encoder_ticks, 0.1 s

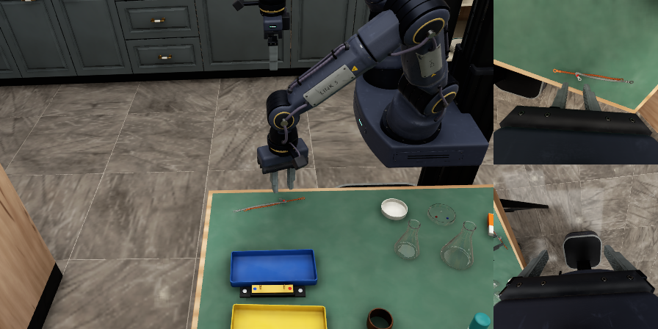R joints -38 38 4 74 -18 82 46, 442 51 223, 0 0 -100, 0 -100 0, 110. L joints 30 25 10 101 -30 51 -75, 429 380 40, 0 -1 -100, 95 30 0, 29. Torso joints 448. Camera 459 1159 790, 5 -75 -66, -100 -2 -5
1621,2485,2098,2890,1845,2978,2573,110,2384,2336,2165,3199,1706,2624,1200,29,448

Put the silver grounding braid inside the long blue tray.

1621,2485,2098,2890,1845,2978,2573,110,2382,2337,2163,3200,1699,2622,1200,29,448
